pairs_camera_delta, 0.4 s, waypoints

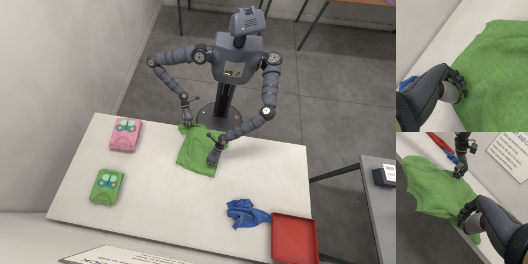R -58 -64 1420, 6 66 75, 22 73 -65, 1, tips 16 41 122, 21 57 125, 4 57 124, -13 53 122, -27 54 109. L 91 200 1320, 0 42 91, 57 -74 34, 9, tips 15 -36 124, 21 -60 125, 4 -60 125, -12 -56 122, -28 -58 109. Base. Camera 1298, 1 -42 -91

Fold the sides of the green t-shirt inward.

R: position x=-2 y=-3 z=+10 rotation rx=-4.7 ry=+2.9 rz=+3.8 grip=-1 thumb thumb_x=+0 thumb_y=+5 thumb_z=-2 index index_x=+0 index_y=-5 index_z=-2 middle middle_x=+0 middle_y=-1 middle_z=-1 ring ring_x=+0 ring_y=+0 ring_z=+0 little little_x=+0 little_y=+0 little_z=+0 | L: position x=+0 y=+1 z=+1 rotation rx=+0.1 ry=+0.0 rz=-0.1 grip=+1 thumb thumb_x=+0 thumb_y=+0 thumb_z=+0 index index_x=+0 index_y=-1 index_z=+0 middle middle_x=+0 middle_y=-1 middle_z=+0 ring ring_x=+0 ring_y=+0 ring_z=+0 little little_x=+0 little_y=+0 little_z=+0
